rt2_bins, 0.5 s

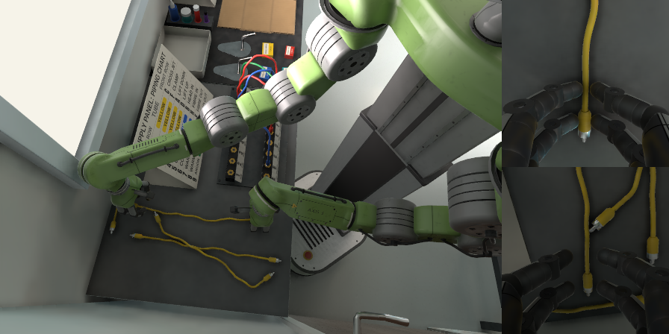R 636 -287 866, -4 5 -100, 72 70 0, 22, tips 18 -19 147, 18 19 147, -18 19 147, -18 -19 147. L 349 -60 816, 4 -3 -100, -52 -86 0, 6, tips 19 12 146, 18 -11 147, -18 -14 147, -18 13 147. Base. Camera 511 101 1776, -23 -31 -92, -84 54 3

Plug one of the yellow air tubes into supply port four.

0 128 128 128 128 128 128 209 128 128 128 128 128 128 128 128 128 128 128 128 128 128 128 128 128 128 255 128 123 128 128 134 128 128 124 128 128 130 127 128 128 128
